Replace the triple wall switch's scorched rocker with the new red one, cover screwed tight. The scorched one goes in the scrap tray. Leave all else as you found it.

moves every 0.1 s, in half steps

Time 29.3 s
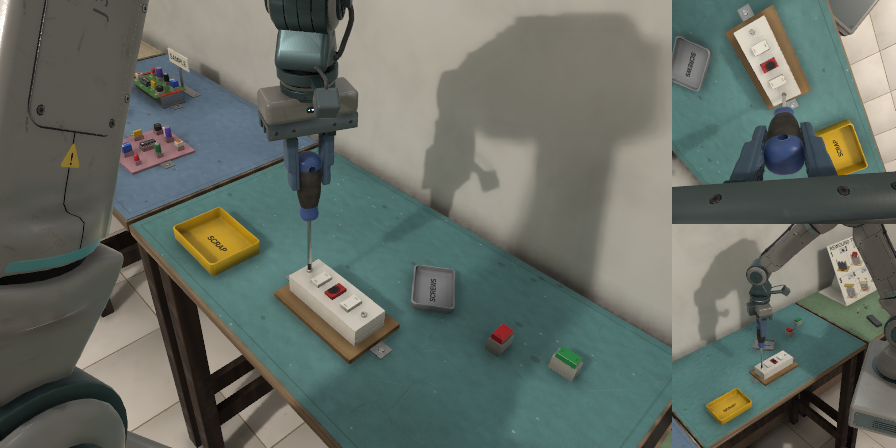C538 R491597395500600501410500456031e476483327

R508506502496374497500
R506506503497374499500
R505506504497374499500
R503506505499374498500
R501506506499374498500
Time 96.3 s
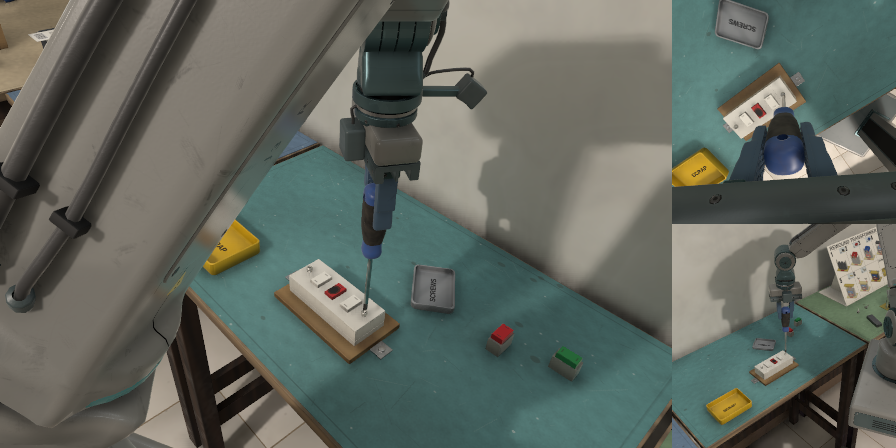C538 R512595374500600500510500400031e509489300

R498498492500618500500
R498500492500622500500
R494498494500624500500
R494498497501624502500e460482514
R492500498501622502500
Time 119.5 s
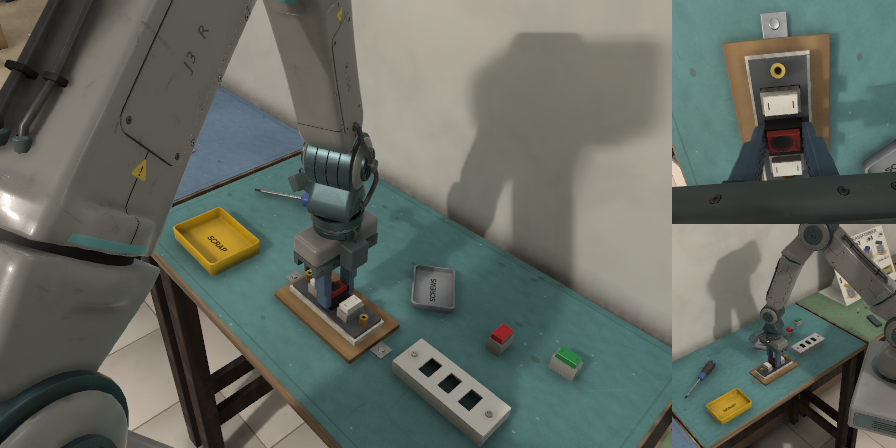C538 R500639385500600500575499566033e484502349

R500468500
R501470502
R500462500
R499458498e496474475
R500472500
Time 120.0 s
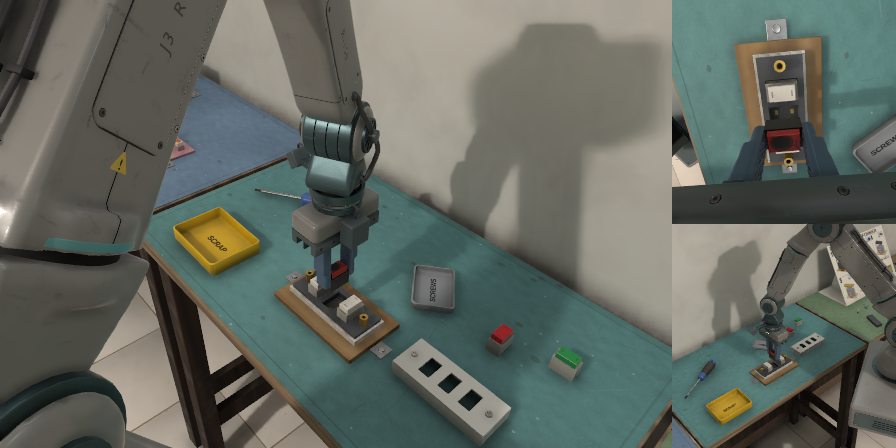C538 R500629385500600501575499566033e482496344

hold
R500500500
hold
R495498503
R469494523
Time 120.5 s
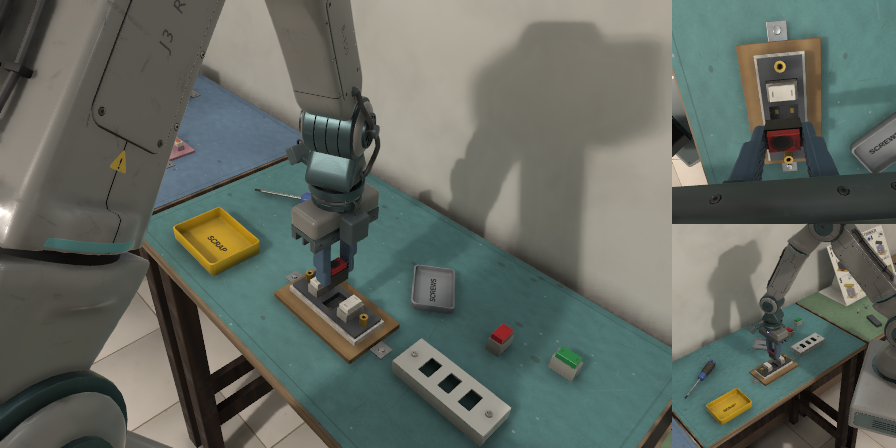C538 R500629386500600500575500566033e482495343

R439488548
R418490564
R411496567
R409500568
R409500568e452522532
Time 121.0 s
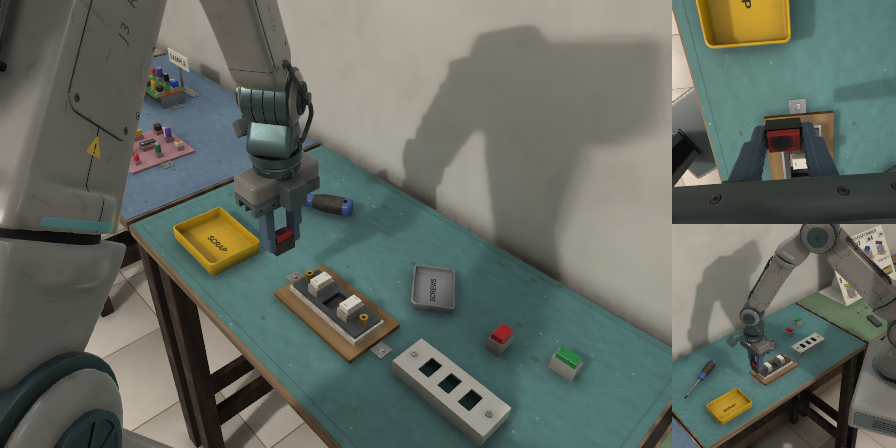C538 R478628402501600500575500566033e469497350

R410500570
R412500569
R411500567
R414504564
R432526552
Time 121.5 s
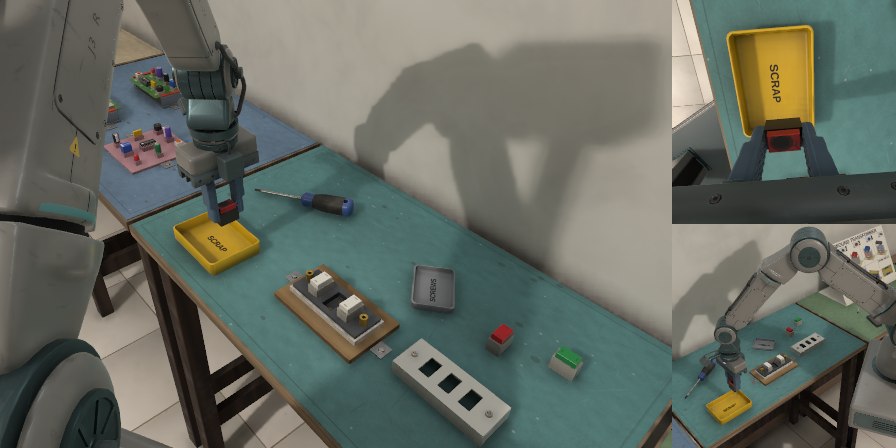C538 R456628420501600500575499566033e455505358

R453546536
R476536519
R492512506501500502500
hold
hold
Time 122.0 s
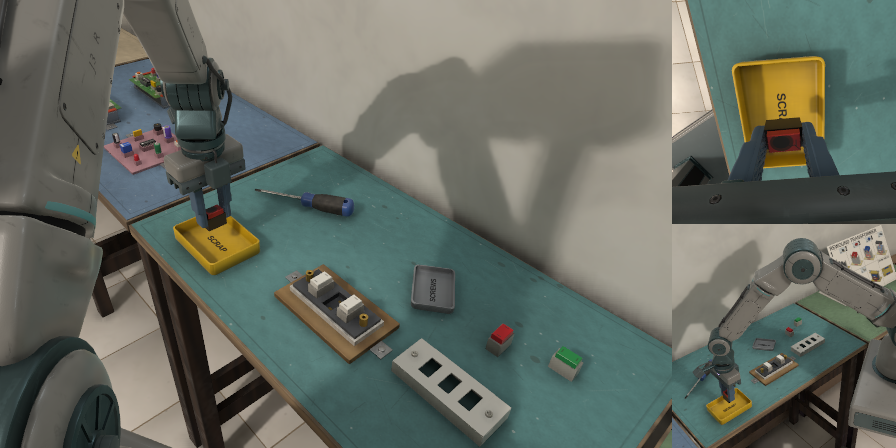C538 R451634423500600500575500566033e452511363

hold
R500500500
R500512500
R501536502
R501548502
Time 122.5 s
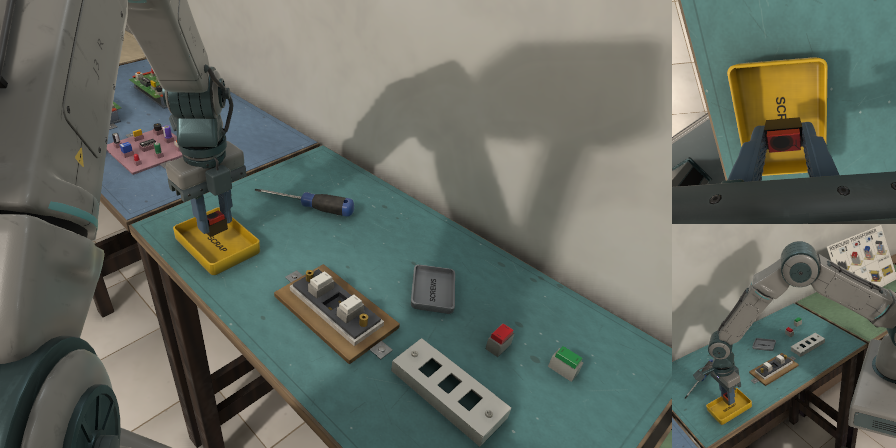C538 R451639423500600500575500566033e452513364

R502542499
R502526499
R499516498
R500506500500500500513
R500502500
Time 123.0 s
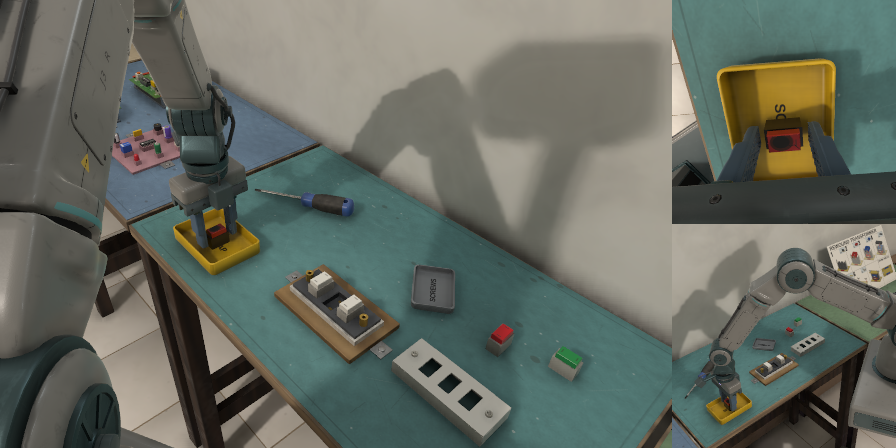C538 R451644423500600500575500566046e451517367

hold
hold
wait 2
R500470500e507480487
R502440499500500500515e507460476
R516422492e512446467
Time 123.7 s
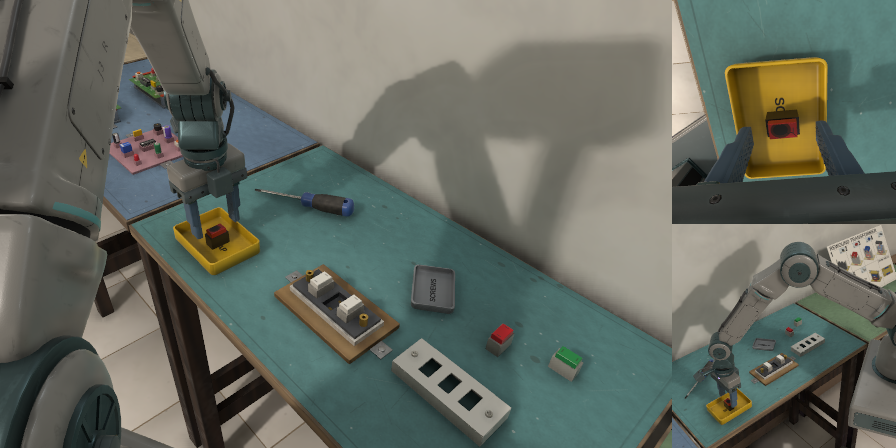C538 R452636423500600500575500566061e452514365

R533428480e519446463
R560450468e536454465
R585476455500498500500e549466469
R602492448e558474472
R605498447e560478473
